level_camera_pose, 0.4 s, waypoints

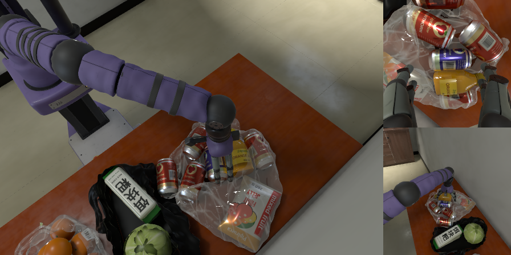R 13 784 330, 0 100 0, -13 0 99, 126, tips 18 -74 147, 18 74 147, -18 74 147, -18 -74 147. Camera 1629, -8 87 48, 100 9 0
R503696332500600500487500599126t500500500i500500500m500500500r500500500

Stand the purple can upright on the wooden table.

R501701337499600507486493599126
